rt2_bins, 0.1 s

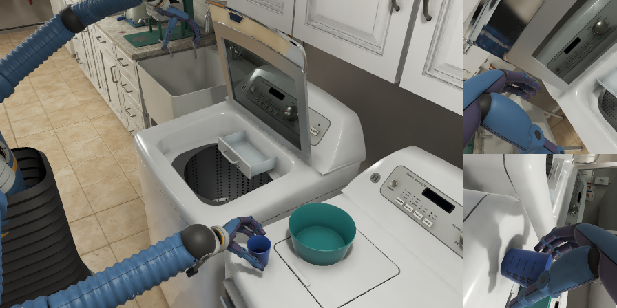R 616 -794 986, 67 -37 -64, 50 87 2, 84, tips 15 -10 144, 23 90 142, 6 88 142, -10 88 137. L 777 -18 1289, 0 0 -100, -100 0 0, 116, tips 15 27 139, 23 -111 142, 6 -111 142, -11 -111 137. Camera 160 -1416 1848, 42 70 -58, 86 -52 0

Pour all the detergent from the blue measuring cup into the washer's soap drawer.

0 128 128 128 128 128 128 89 128 128 128 128 127 128 128 126 128 128 126 128 128 128 128 128 128 128 0 128 128 128 128 128 128 128 128 128 128 128 128
